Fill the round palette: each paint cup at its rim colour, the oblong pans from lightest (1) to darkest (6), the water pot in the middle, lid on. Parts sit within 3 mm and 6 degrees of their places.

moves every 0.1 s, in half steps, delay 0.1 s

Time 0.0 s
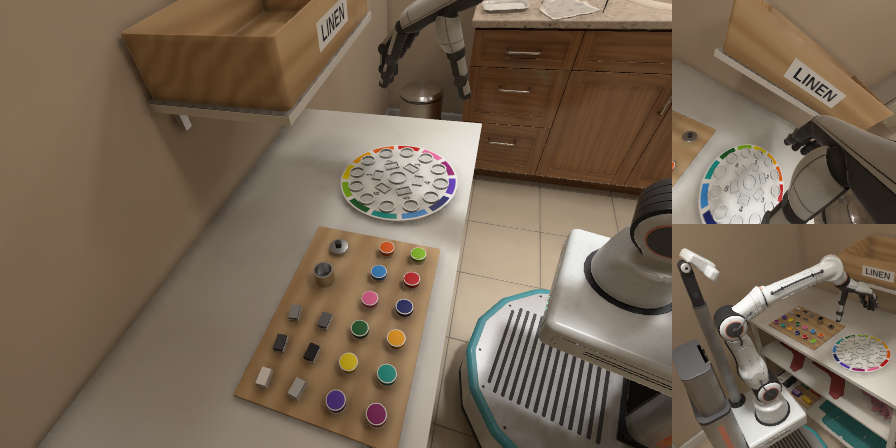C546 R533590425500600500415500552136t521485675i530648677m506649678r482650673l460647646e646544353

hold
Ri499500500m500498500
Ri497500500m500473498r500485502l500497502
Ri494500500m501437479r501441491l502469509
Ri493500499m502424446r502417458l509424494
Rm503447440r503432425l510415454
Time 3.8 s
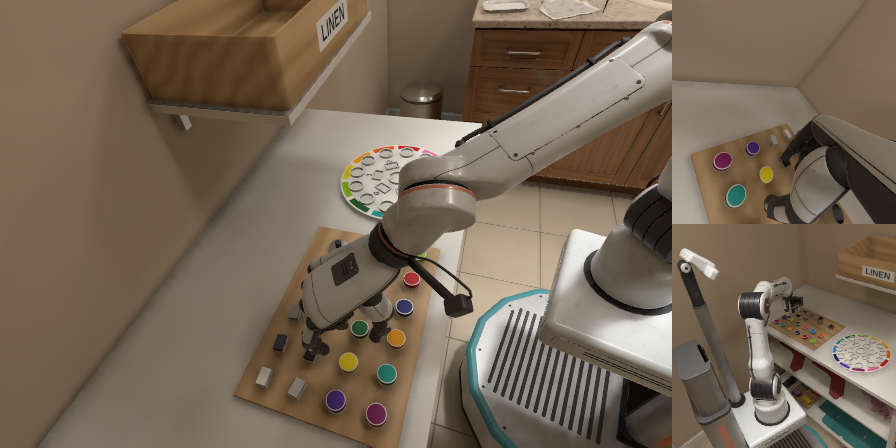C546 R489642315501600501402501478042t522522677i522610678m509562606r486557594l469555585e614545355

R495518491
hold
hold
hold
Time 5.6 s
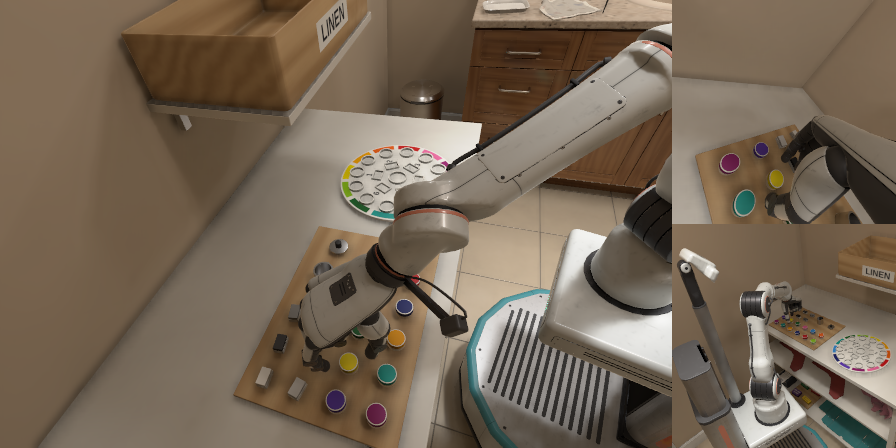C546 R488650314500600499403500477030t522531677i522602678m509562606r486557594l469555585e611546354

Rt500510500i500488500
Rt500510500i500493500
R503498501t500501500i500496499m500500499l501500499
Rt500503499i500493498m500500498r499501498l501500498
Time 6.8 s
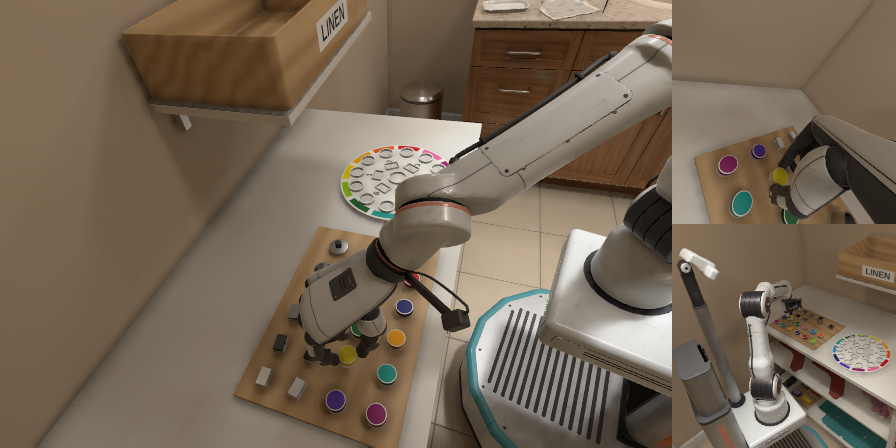C546 R488643315499600499402499478013t521540676i522588678m509562596r486557585l470557576e614545356

R504476570499514498500m500500496r499501497l500501497
R506480587500516500500
R509484601500518500500m500501497r499502498l500501498
R509488605502518499500
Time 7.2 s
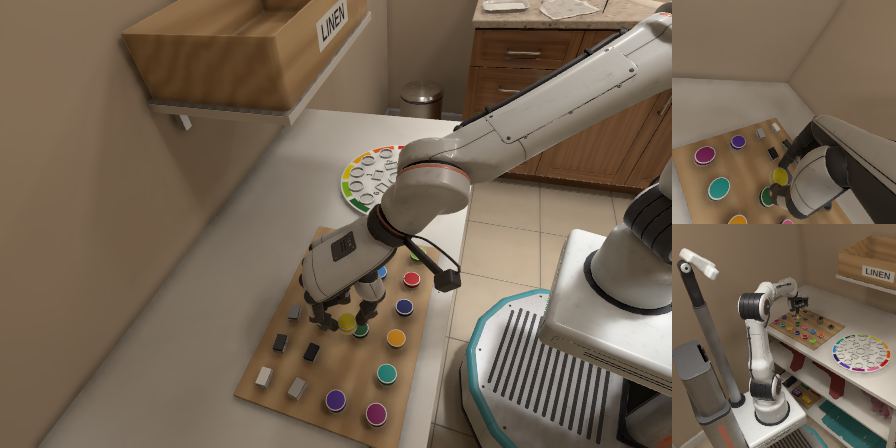C546 R489639331499600499401499489013t521540676i522588678m509562591r486558581l469558573e620544359

R507490606502518499500m500502498r500502499l500501499
R506492609502516499500
R508494608502516499500
R507496606502518499500
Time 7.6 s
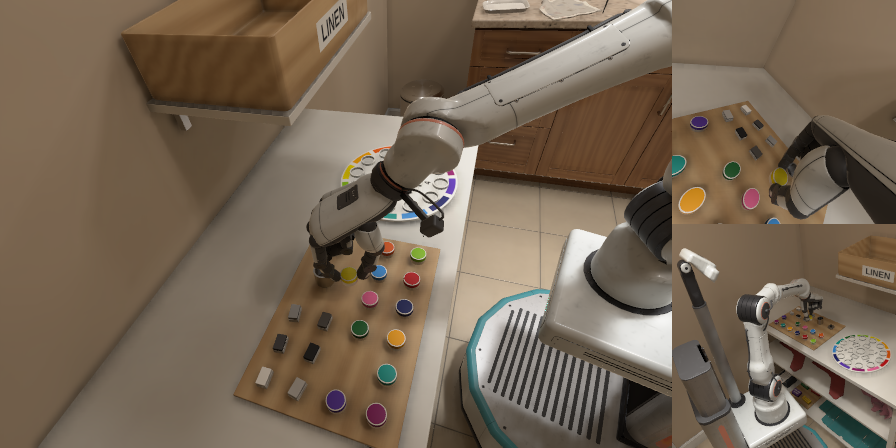C546 R490637354499600498400499502014t521540676i522588678m509564589r486560580l469560572e623543362

R507496606503518501500
R508496608503518501500
R508498608502518499500
R507500606502518499500
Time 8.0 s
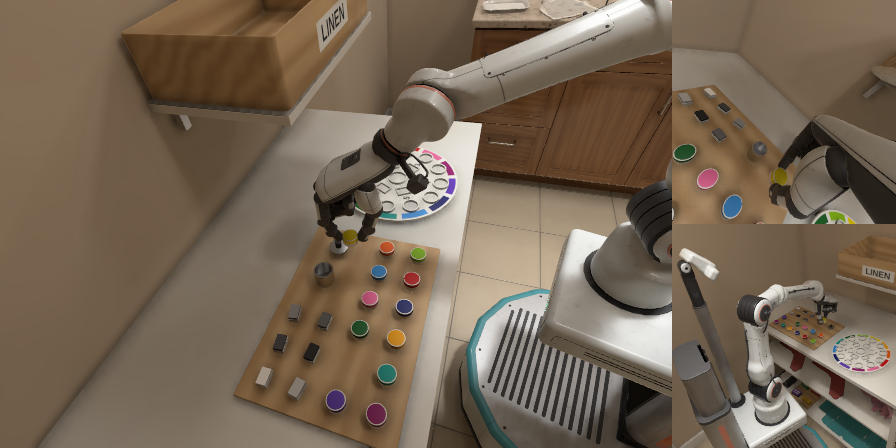C546 R492636377499600498401499515014t521540676i522588678m509564589r486560580l469560572e624543364

R506500605503518501500
R507502606503518501500
R507502606502518499500
R507502606502518499500
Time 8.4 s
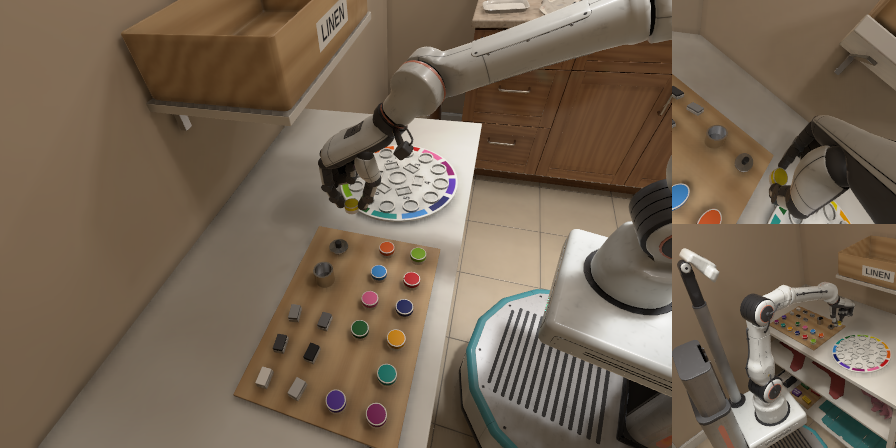C546 R493637400499600498404499528014t521540676i522588678m509564589r486560580l469560572e620544367

R508504604504518500500
R507504606504518500500
R508506604502518499500
R506506596503518501500
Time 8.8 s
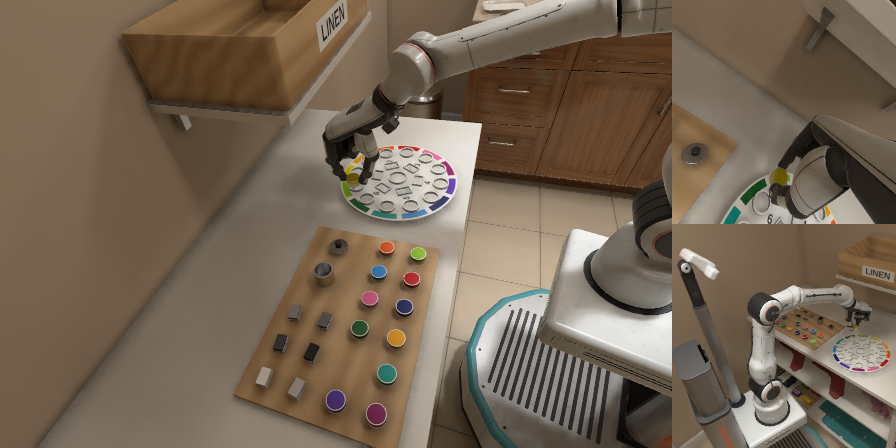C546 R494638423499600499409500540014t521540676i522588678m509564589r486560580l469560572e615545372

R506506582503516501500
R504510565503514501500
R502514548503510501500
R503520532503506501500
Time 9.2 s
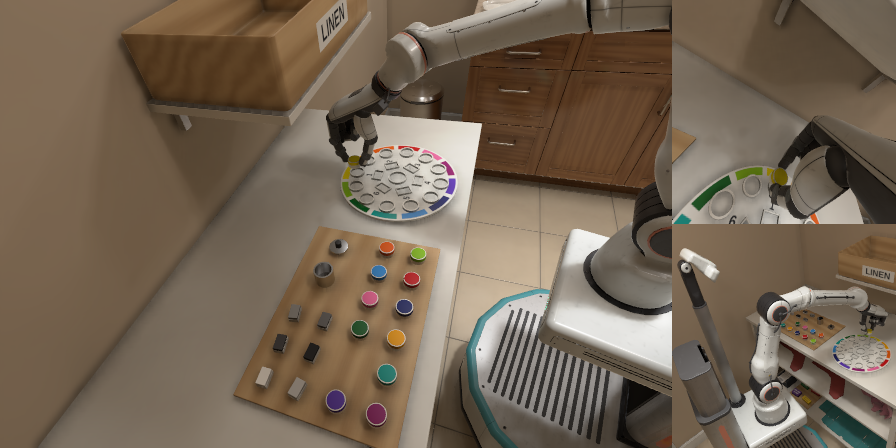C546 R495640439499600499414500550014t521540676i522588678m509564589r486560580l469560572e611547376

R502522517503504501500
R502514508
R503502501
hold
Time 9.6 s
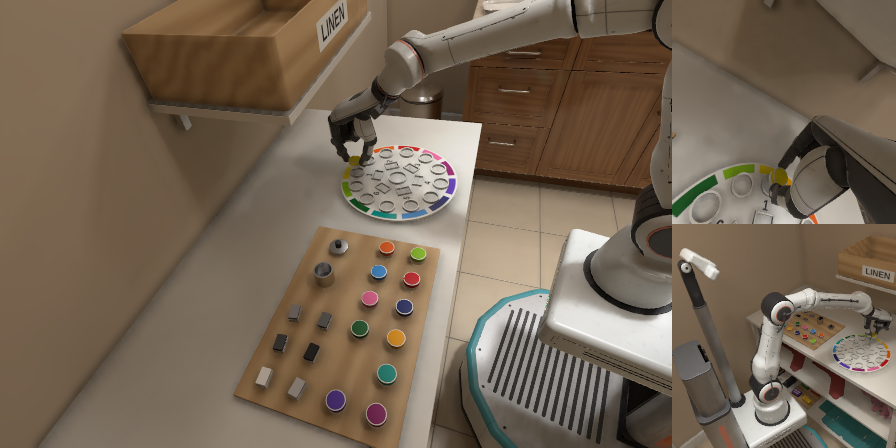C546 R495644443499600499415499552014t521540676i522588678m509564589r486560580l469560572e610548377

R502498499
hold
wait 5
R503498496
hold
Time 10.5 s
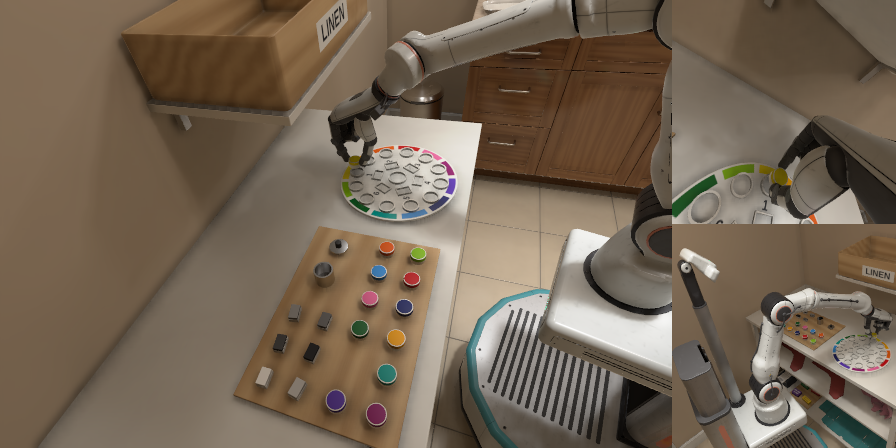C546 R495644443499600500415499552014t521540676i522588678m509564589r486560580l469560572e610548377

hold
hold
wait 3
R504506500
R506516499499500498500
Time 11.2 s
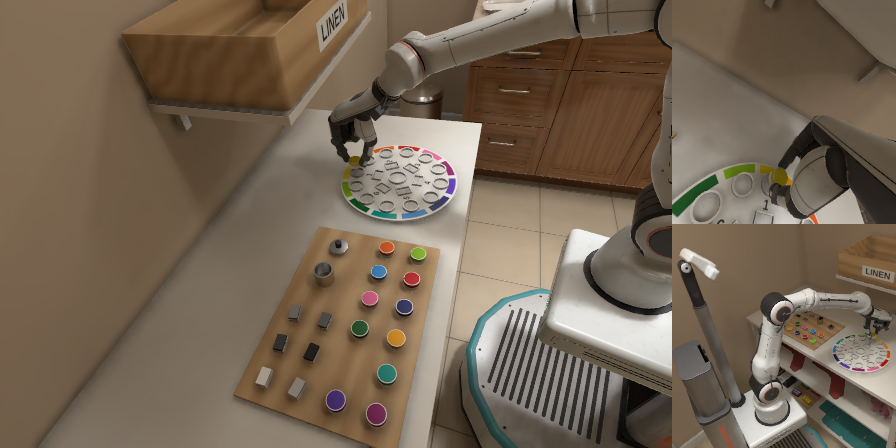C546 R495645443499600500415499552014t521540676i522588678m509564589r486560580l469560572e610548377

R506522499
R504518500t502510498i501490497r499501499
R503514501
R502510499
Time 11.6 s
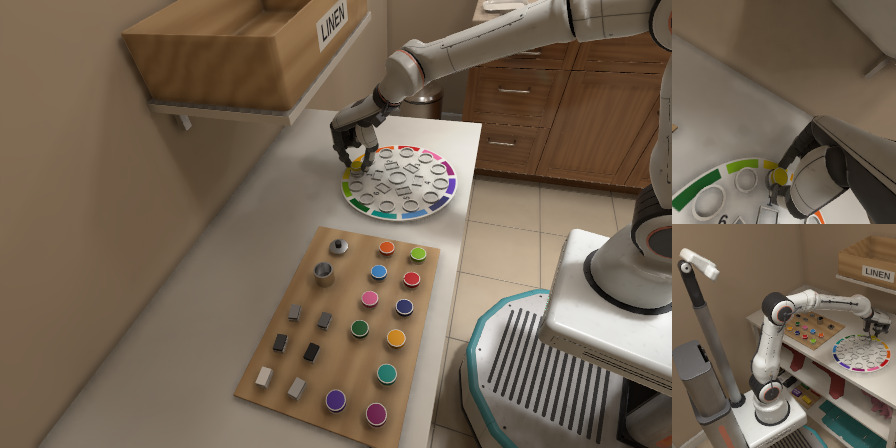C546 R496649443499600499415500552014t522540676i522588678m509564589r485561579l469560572e609548378

R502506499
hold
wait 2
R502500499t501505499i501495499
Rt500501500i500499500
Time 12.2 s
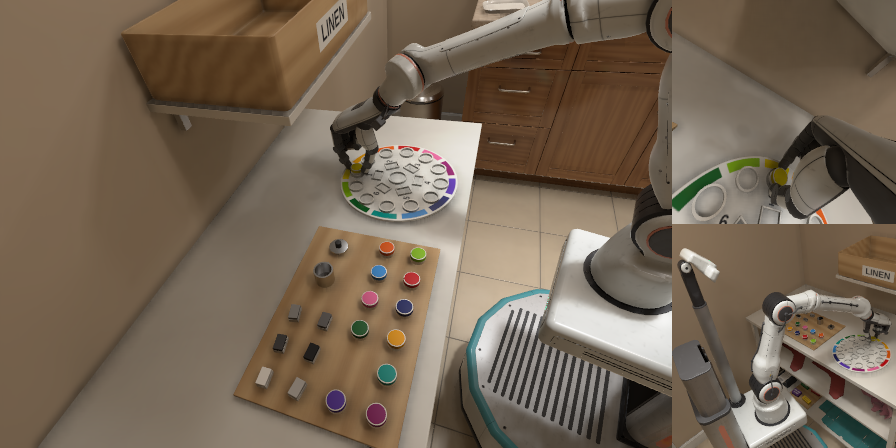C546 R496650442499600499415500552015t522540676i522588678m509564589r485561579l469560572e608548378

Rt500499500i500501500
Rt500498500i500501500
R502490499t500498500i500502500
R502480499t500498500i499503500
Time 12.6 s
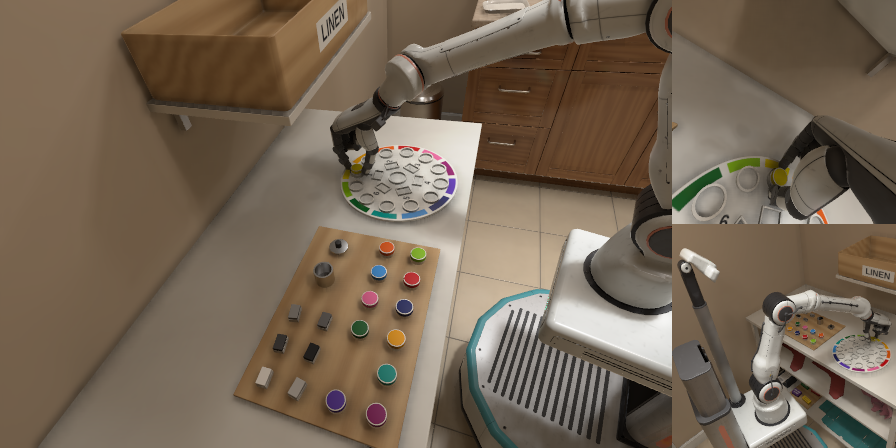C546 R496650442499600499415500553018t522537677i522590679m509564589r485561579l469560572e608548378

R503468501t500493500i499510500m500498506r500498505l501498504
R504464498t500487500i500515499m500499506l500498504
R504466487500496500500t500485500i500516499m500499511r501496506l501497508
R505474470500494500500t500491500m499500509r500499507l500499505
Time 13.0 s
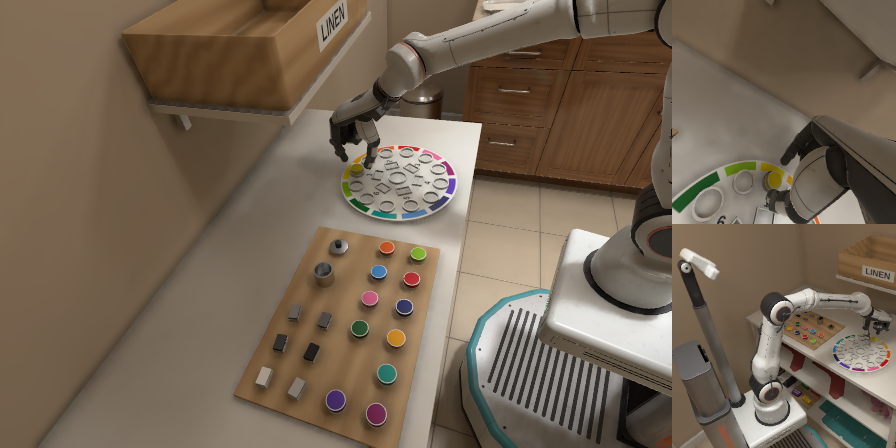C546 R496643441499600500414500552037t522525677i521605678m509562596r486558585l469557577e611547376

R508480449500490500500t500498500m499500508r500499506l500501504
R509484430500486500500m500500505r500501505l501500502
R511484411500484500500r500500503l501500502
R512486400500482500500r500500503
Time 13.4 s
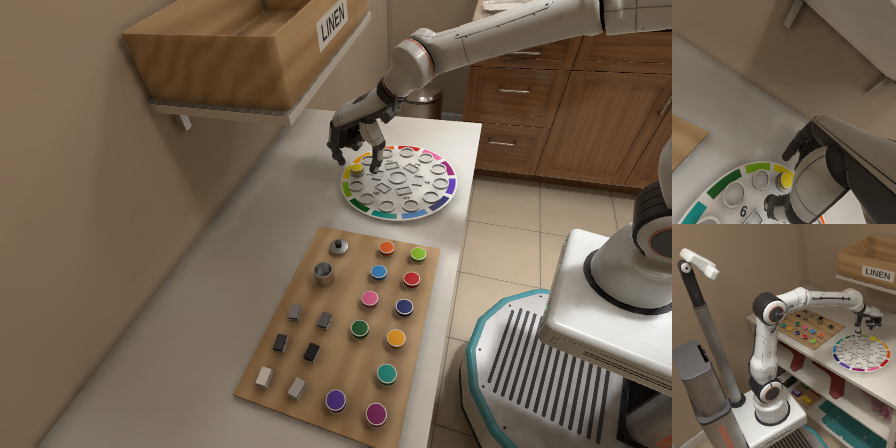C546 R498640427499600500410499543042t522523677i521610678m509562605r486557592l469557582e617545371

R514488394498482501500l500499502
R515490392497482499500
R515494392497482499500l501499501
R513496393497482499500l501500501
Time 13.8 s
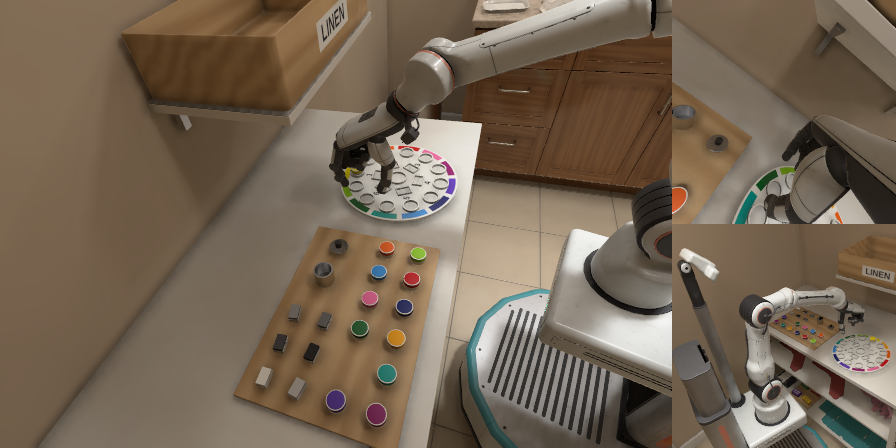C546 R500638404499600501405499531042t522523677i521610678m509562605r486557594l469556584e627543364

R513496393497482499500l501500501
R511496393497482499500
R513498393497482499500
R514500394497482499500
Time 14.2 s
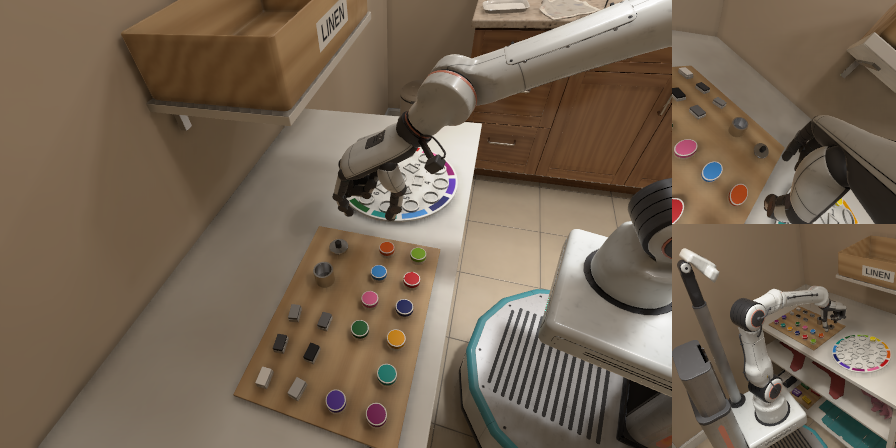C546 R503638381499600501402499518042t522523677i521610678m509562605r486557594l470556585e634543362

R513500393497482499500
R513502393497482499500
R512502395496482500500
R514506394496482500500
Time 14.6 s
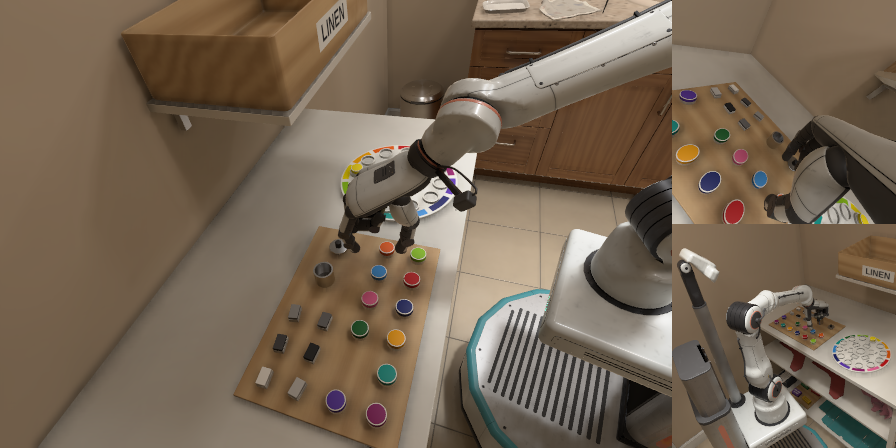C546 R505638358499600501400499505042t522523677i521610678m509562605r486557594l470556585e638543362

R513506393497480499500
R513506393497480499500
R511506402497482499500
R509508417496484500500
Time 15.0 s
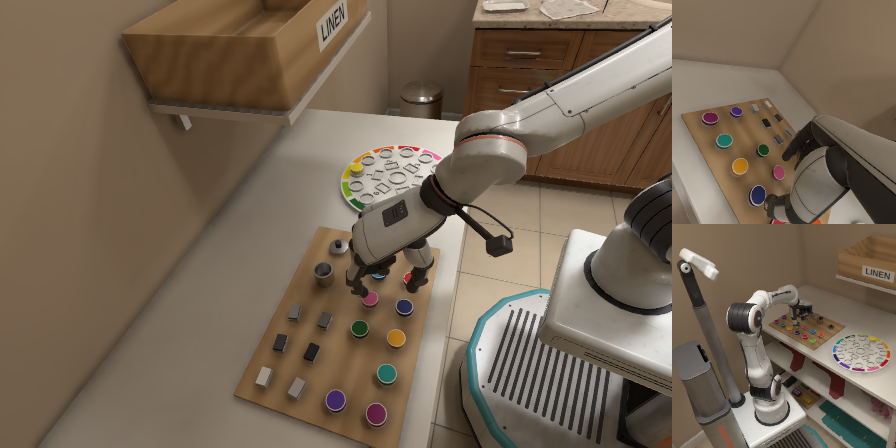C546 R508640335500600501400500491042t522523677i521610678m509562605r486557594l470556585e637543362

R508512436496486500500
R507516452497490499500
R504520469497494499500
R502520481
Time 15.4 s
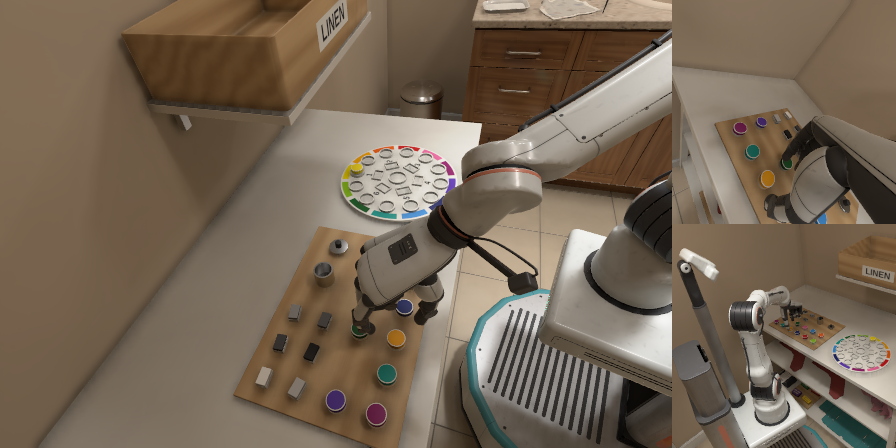C546 R509643324500600500401500483042t522523677i521610678m509562605r486557594l470556585e634543362

R501514493497498499500
hold
R501498502498500501500
hold
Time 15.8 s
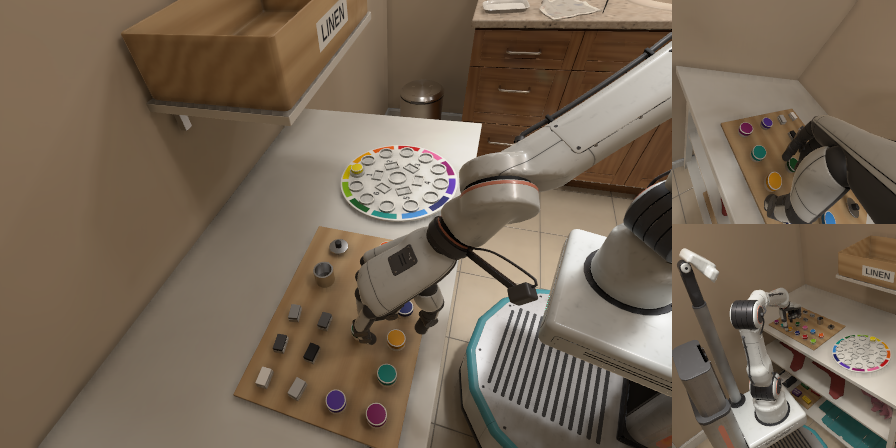C546 R509645323500600499402500482042t522523677i521610678m509562605r486557594l470556585e633543361

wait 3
R502498504
hold
R502500504
hold
